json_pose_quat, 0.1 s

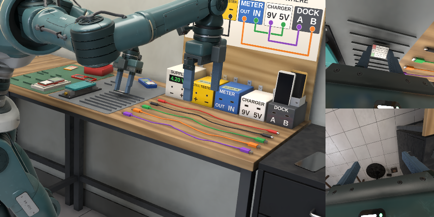R 375 -481 263, -1 0 -100, 89 46 -1, 110. L 479 273 36, -26 -14 -95, 48 -88 0, 41. Base. Camera -220 -1442 594, 43 84 -32, 90 -44 6
{"right": {"position": [0.375, -0.481, 0.263], "rotation": [0.004, -0.518, -0.855, 0.002], "gripper": 0.110}, "left": {"position": [0.479, 0.273, 0.036], "rotation": [0.036, 0.957, 0.246, -0.147], "gripper": 0.041}, "base": [0.000, 0.000, 0.000]}

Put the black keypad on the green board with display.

{"right": {"position": [0.374, -0.481, 0.263]}, "left": {"position": [0.473, 0.279, 0.071], "rotation": [0.040, 0.963, 0.224, -0.142], "gripper": 0.037}}
